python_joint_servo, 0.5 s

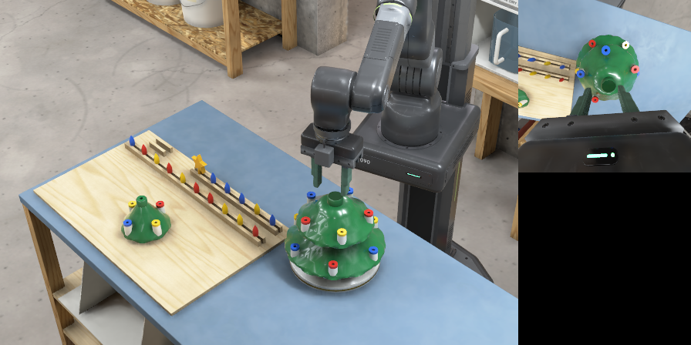R joints -10 30 76 0 74 10, 570 24 209, 0 0 -100, -1 100 0, 48. Torso joints 479. Base. Camera 1756 582 1298, -67 -41 -63, -49 87 -4
arm.servo_j([-0.176, 0.522, 1.320, -0.003, 1.298, 0.168])
arm.gripper.move(0.048)
torso.move(0.479)
base.move(0.000, 0.000, 0.000)

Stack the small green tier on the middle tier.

arm.servo_j([0.034, 0.578, 1.176, 0.000, 1.389, 0.045])
arm.gripper.move(0.044)
